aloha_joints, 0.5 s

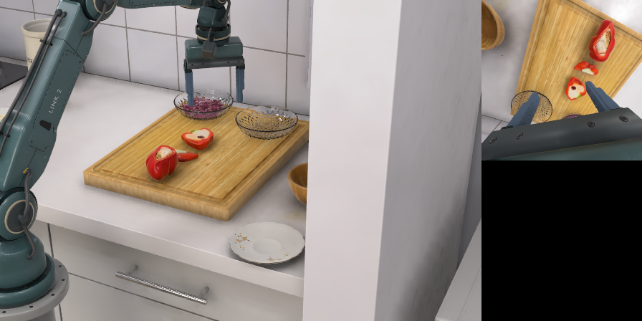R joints 11 33 74 1 73 -48, 522 -102 160, 0 -1 -100, -59 81 -1, 89. Camera -803 -840 799, 79 41 -46, 45 -89 -1
[0.186, 0.574, 1.293, 0.025, 1.273, -0.843, 0.81]

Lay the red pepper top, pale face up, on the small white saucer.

[0.076, 0.692, 1.305, 0.007, 1.145, -0.946, 0.81]
